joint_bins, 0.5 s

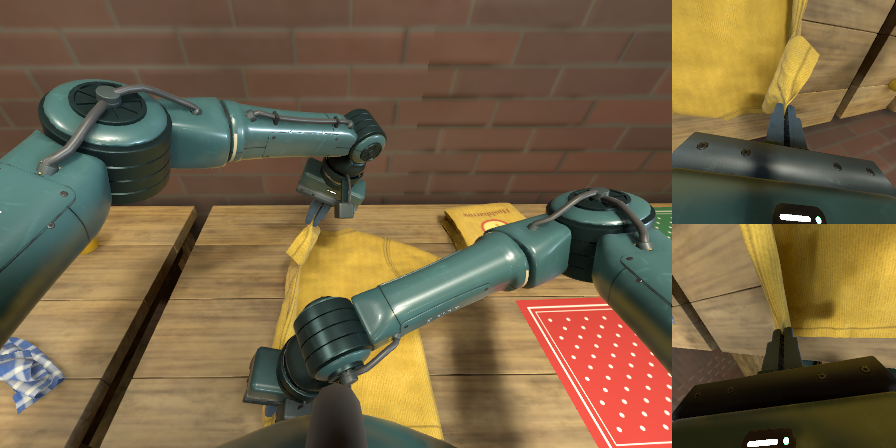R joints 78 13 -104 122 -118 62 115, 254 83 876, -1 38 -93, 1 -93 -38, 3. L joints 98 -3 -115 58 91 -88 52, 565 47 950, 15 39 -91, 9 91 41, 4. Torso joints 408. Base. Head 0 42. Camera 113 1 1343, 74 0 -67, 0 -100 0

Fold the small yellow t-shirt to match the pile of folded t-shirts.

120 147 124 139 110 113 125 0 115 100 121 109 111 134 116 3 128 128 128 128 128 128
